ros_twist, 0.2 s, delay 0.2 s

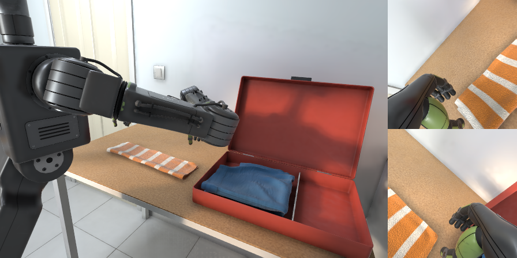R 545 -131 143, -9 -1 -100, 96 26 -9, 48, tips 15 16 124, 21 78 125, 4 79 125, -13 79 122, -27 81 110. L 474 286 135, -16 -3 -99, -98 11 16, 48, tips 15 -15 124, 21 -79 125, 4 -79 125, -13 -79 122, -28 -81 110. Base. Camera -167 -682 501, 75 58 -33, 62 -78 4

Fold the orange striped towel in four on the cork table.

right_twist: {linear: {x: 0.000, y: 0.000, z: 0.000}, angular: {x: 0.00, y: 0.00, z: 0.00}}
right_gripper: {position: 0.048}
right_thumb: {thumb_x: 0.000, thumb_y: 0.000, thumb_z: 0.000}
right_index: {index_x: 0.000, index_y: 0.000, index_z: 0.000}
right_middle: {middle_x: 0.000, middle_y: 0.000, middle_z: 0.000}
right_ring: {ring_x: 0.000, ring_y: 0.000, ring_z: 0.000}
right_little: {little_x: 0.000, little_y: 0.000, little_z: 0.000}
left_twist: {linear: {x: 0.000, y: 0.000, z: 0.000}, angular: {x: 0.02, y: 0.00, z: -0.01}}
left_gripper: {position: 0.048}
left_thumb: {thumb_x: 0.000, thumb_y: 0.000, thumb_z: 0.000}
left_index: {index_x: 0.000, index_y: 0.000, index_z: 0.000}
left_middle: {middle_x: 0.000, middle_y: 0.000, middle_z: 0.000}
left_ring: {ring_x: 0.000, ring_y: 0.000, ring_z: 0.000}
left_little: {little_x: 0.000, little_y: 0.000, little_z: 0.000}
cmd_vel: {linear: {x: 0.000, y: 0.000}, angular: {z: 0.00}}
